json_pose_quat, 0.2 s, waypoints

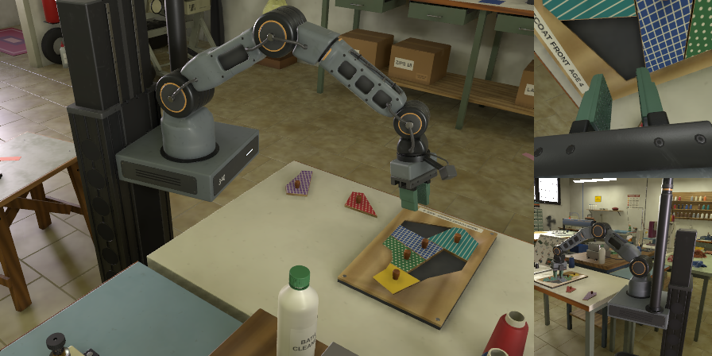R 661 -38 73, 20 -10 -98, -48 -88 -1, 30. Base. Camera 723 -1049 677, -33 80 -50, 92 39 1
{"arm": {"position": [0.661, -0.038, 0.073], "rotation": [0.022, 0.963, -0.247, 0.109], "gripper": 0.030}, "base": [0.000, 0.000, 0.000]}

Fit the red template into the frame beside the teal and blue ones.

{"arm": {"position": [0.608, -0.019, 0.071], "rotation": [0.014, 0.962, -0.265, 0.063]}}
